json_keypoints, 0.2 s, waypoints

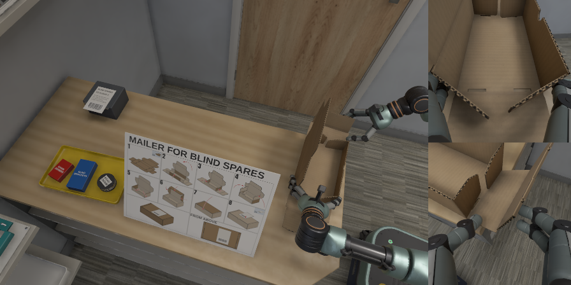R 620 -166 46, 64 36 -68, 55 -83 8, 48, tips 0 -33 145, 12 33 146, -12 32 146. L 663 109 34, 1 -83 -56, -100 -1 0, 126, tips 0 79 143, 12 -79 143, -12 -74 145. Base. Camera 806 591 905, 22 -49 -84, -90 -43 1
{"right": {"points": [542.4, -208.8, 127.4, 600.7, -137.3, 43.4, 638.4, -193.7, 49.1], "thumb": [0.0, -33.0, 145.0], "index": [11.5, 32.8, 146.3], "middle": [-11.5, 31.5, 146.2]}, "left": {"points": [661.2, 208.5, 101.3, 589.9, 108.4, 33.3, 736.0, 110.4, 34.0], "thumb": [0.0, 79.2, 143.2], "index": [11.5, -78.7, 143.2], "middle": [-11.5, -73.9, 145.1]}, "base": [0.0, 0.0, 0.000]}

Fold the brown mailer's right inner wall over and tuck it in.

{"right": {"points": [526.7, -222.1, 138.3, 587.7, -153.1, 55.9, 615.9, -205.4, 54.3], "thumb": [0.0, -25.0, 144.0], "index": [11.5, 26.8, 145.3], "middle": [-11.5, 25.5, 145.2]}, "left": {"points": [660.5, 209.1, 101.4, 591.9, 108.3, 33.5, 734.6, 111.7, 34.3], "thumb": [0.0, 58.9, 150.3], "index": [11.5, -69.8, 147.3], "middle": [-11.5, -51.8, 150.9]}}
